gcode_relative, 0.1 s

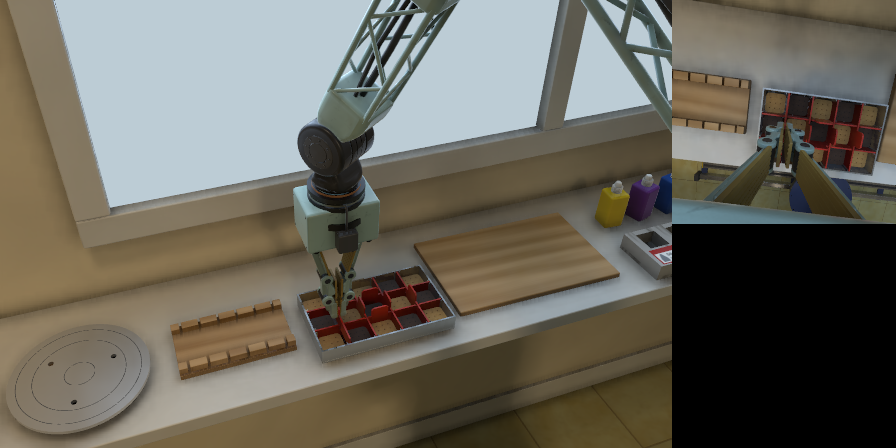R 663 381 63, 4 0 -100, -1 -100 0, 2. Camera -145 655 873, 76 -26 -60, -33 -94 -1

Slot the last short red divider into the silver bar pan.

G91 G1 X0.2 Y0.2 Z-5.0 A-0.2 B0.4 C0.1 S0.0
